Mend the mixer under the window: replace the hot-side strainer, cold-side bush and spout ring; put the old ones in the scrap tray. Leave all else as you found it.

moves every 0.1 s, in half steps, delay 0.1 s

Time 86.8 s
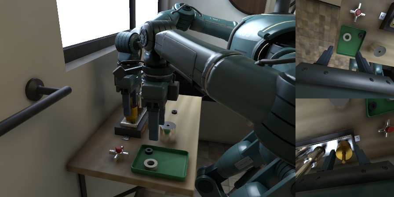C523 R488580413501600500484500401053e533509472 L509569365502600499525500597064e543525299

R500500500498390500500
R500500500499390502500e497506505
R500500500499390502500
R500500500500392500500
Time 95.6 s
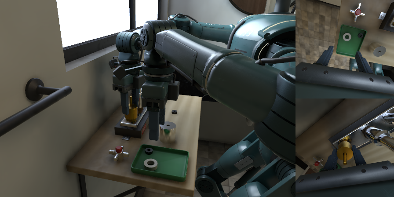C523 R488580414501600499563500578040e531518476 L509569365502600499525500597064e543525299

R499500496501610498500
R499500496501608498500
R499500496501608498500
R497500495501610498500
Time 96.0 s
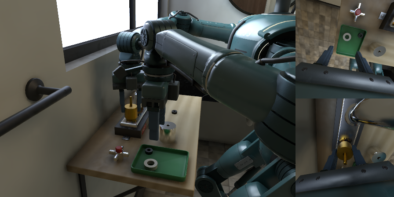C523 R489580414500600499600500508040e531515475 L509569365502600499525500597064e543525299

R497500495501610496500
R497500495499610496500
R495500495500610498500
R495500495500610498500
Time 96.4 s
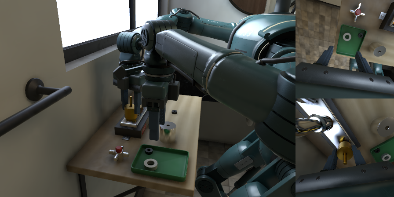C523 R489580414500600500574500432040e532513474 L509569365502600499525500597064e543525299

R495498495500610498500e506482488
R493498496500610498500
R493498496500610500500
R493498497500610500500
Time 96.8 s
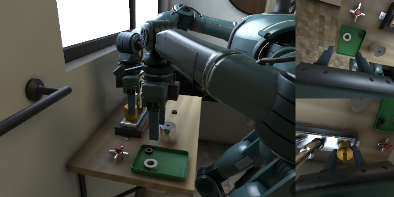C523 R489580414502600500501500400040e532510472 L509569365502600499525500597064e543525299

R493498497500604500500
R493498497500564500500
R494498499500524500500
hold
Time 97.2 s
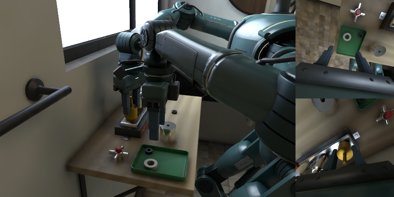C523 R489580414501600500445501417040e533508471 L509569365502600499525500597064e543525299

hold
R494498499500498500513
hold
hold
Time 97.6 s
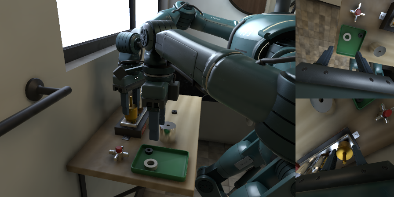C523 R488580414501600500444500417048e533508471 L509569365502600499525500597064e543525299

R502500500500500500500
R502500500500492500500
R500500500500454500500
R500500500500414502500
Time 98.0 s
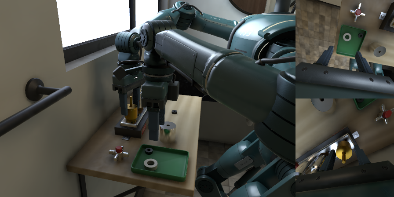C523 R488580413501600500450500413053e533508471 L509569365502600499525500597064e543525299

R498500500499394502500
R500500500498390500500
R500500502500392500500
R500500500500392500500
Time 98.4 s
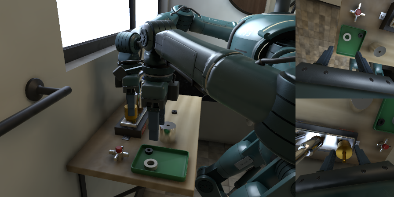C523 R488580413501600500525499403053e532511473 L509569365502600499525500597064e543525299

R500502500498390500500
R498500500498390500500
R500500500499392502500
R500500500499392502500
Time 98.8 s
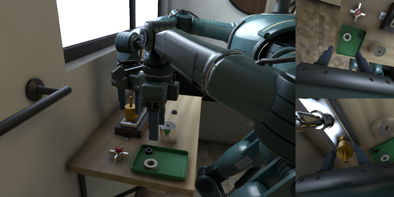C523 R488580414501600500588499452053e531514474 L509569365502600499525500597064e543525299

R500500500500390500500
R500500500500390500500e500504498
R500500500498390500500
R500500500498390500500
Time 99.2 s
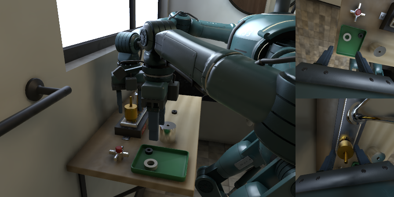C523 R488580413501600500595499532053e531516474 L509569365502600499525500597064e543525299

R500500500500390500500
R500500500500392502500
R500500500498392500500
R500500502498390500500
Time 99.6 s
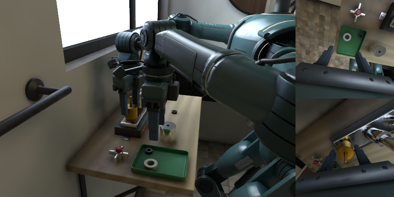C523 R488580413501600500542500591053e531518475 L509569365502600499525500597064e543525299

R500500500498390500500
R500500498500398500500
R500502500500436502500
hold
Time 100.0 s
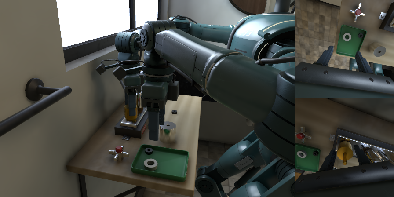C523 R488580413501600500468501595053e530520475 L509569365502600499525500597064e543525299

R500500500500498500500
R500498500500500500479
R500500500
hold
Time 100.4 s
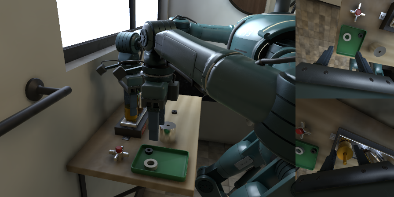C523 R488580413501600500464501593046e530520475 L509569365502600499525500597064e543525299

hold
R500500500500508500500
R500500500500546498500
R500500500501586498500
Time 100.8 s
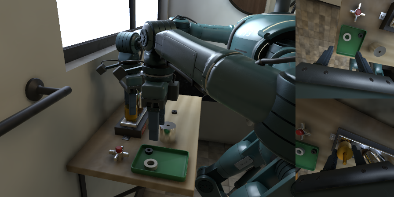C523 R488580414501600500470501595041e530520476 L509569365502600499525500597064e543525299

R500500500502606500500
R500500498502610500500e503486495
R500500498502610500500
R500500498502610500500
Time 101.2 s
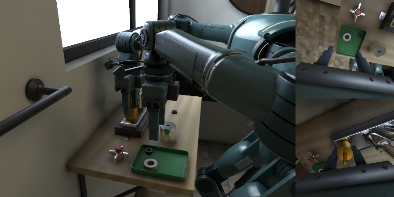C523 R488580414501600499546500589041e531518475 L509569365502600499525500597064e543525299

R499500496501608498500
R499500496501608498500
R499500496502610500500
R499500496502610500500
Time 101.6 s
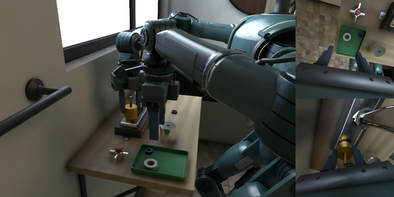C523 R489580414501600500596499528041e531516475 L509569365502600499525500597064e543525299

R497498495500610498500
R497498495500610498500
R497498495500610498500
R495498495500610500500e504482491
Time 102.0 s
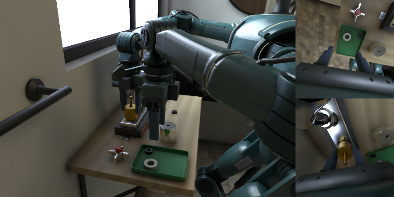C523 R489580414501600501586499448041e531514474 L509569365502600499525500597064e543525299

R495498495500610500500
R495498495500610500500
R493498496500610502500
R493498497500610502500
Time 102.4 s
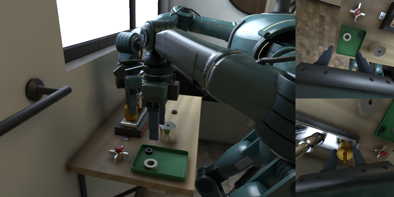C523 R489581414502600500521500402041e532511473 L509569365502600499525500597064e543525299

R493498497500610502500
R493498497502602501500
R493498497502564501500
hold
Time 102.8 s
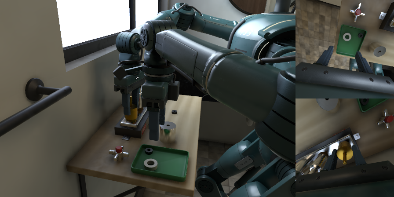C523 R489581414502600499448500415041e533509472 L509569365502600499525500597064e543525299

R494498499500504502500
hold
hold
R494498499500500502512
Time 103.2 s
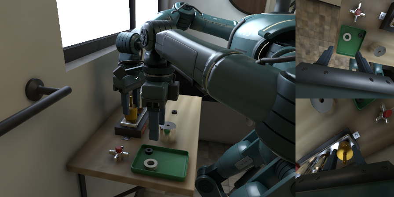C523 R489581414501600499444500417041e533508472 L509569365502600499525500597064e543525299

hold
hold
hold
R500500500500492500500
